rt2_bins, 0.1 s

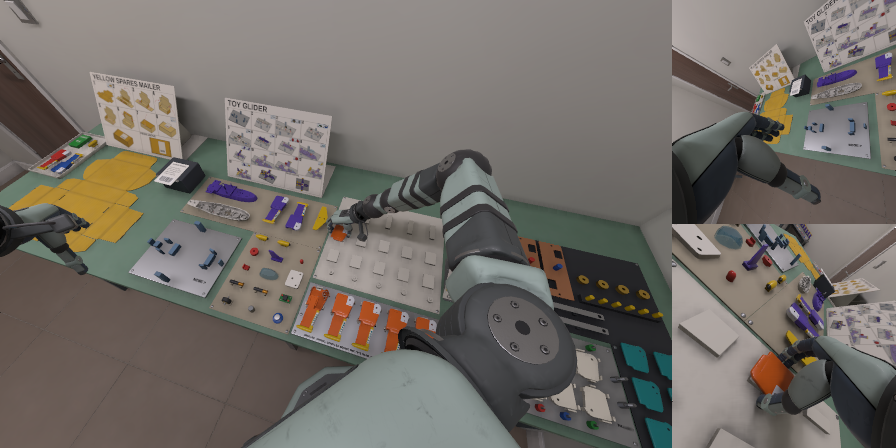R 528 -306 14, 1 3 -100, 81 58 3, 50, tips 13 6 105, 20 68 105, 5 69 105, -8 34 55. L 520 212 389, 0 0 -100, -100 0 0, 81, tips 13 10 103, 18 -89 104, 3 -89 105, -11 -90 102. Base. Head -31 54. Camera 117 -39 748, 50 -30 -81, -52 -85 0

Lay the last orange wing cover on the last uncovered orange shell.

0 128 128 128 128 128 128 147 128 128 128 128 128 128 128 128 128 128 128 128 128 128 128 128 128 128 0 128 128 128 128 128 128 128 128 128 128 128 128 128 128 128 128 128
